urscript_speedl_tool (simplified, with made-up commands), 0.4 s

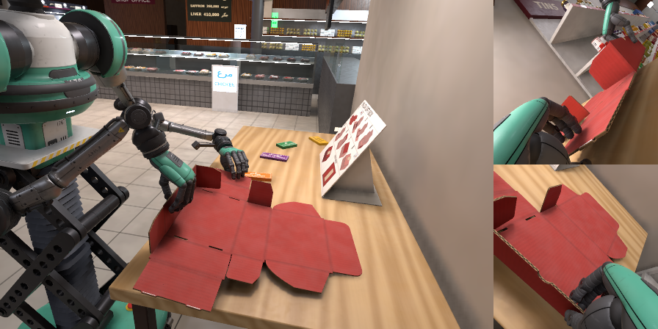R -160 373 630, -21 98 1, 98 21 -1, 0, tips 16 39 123, 21 53 125, 4 51 125, -13 49 122, -27 50 109. L -30 448 936, 25 74 -62, -27 67 69, 36, tips 15 -21 125, 21 -72 125, 4 -72 125, -13 -73 122, -27 -75 109. Base. Camera 487, 2 39 92, 100 -4 0

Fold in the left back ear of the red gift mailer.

right: speedl(in_tool([-0.001, 0.016, 0.117, 0.00, 0.00, 0.00]), a=5)
right: rq_move(255)
right: set_thumb([0.000, 0.000, 0.000])
right: set_index([0.000, -0.003, -0.001])
right: set_middle([0.000, 0.000, 0.000])
right: set_ring([0.000, 0.000, 0.000])
right: set_little([0.000, 0.000, 0.000])
left: speedl(in_tool([0.008, -0.011, 0.006, 0.00, 0.02, 0.02]), a=5)
left: rq_move(158)
left: set_thumb([0.000, 0.000, 0.000])
left: set_index([0.000, 0.000, 0.000])
left: set_middle([0.000, 0.000, 0.000])
left: set_ring([0.000, 0.000, 0.000])
left: set_little([0.000, 0.000, 0.000])
set_base([0.000, 0.000, 0.000])
